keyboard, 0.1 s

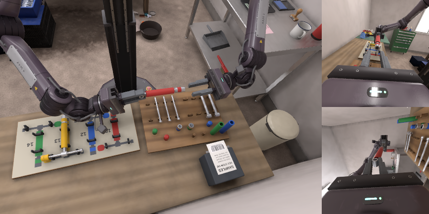R -10 511 324, 95 -19 23, 19 98 5, 17. L 178 522 367, -96 4 -29, -29 -6 95, 27. Base. Camera 1522, 10 87 48, 99 -11 0

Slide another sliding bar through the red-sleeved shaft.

R> a2 s1 k1 j5 x17 L> a8 f7 s3 i5 q4 l3 x5
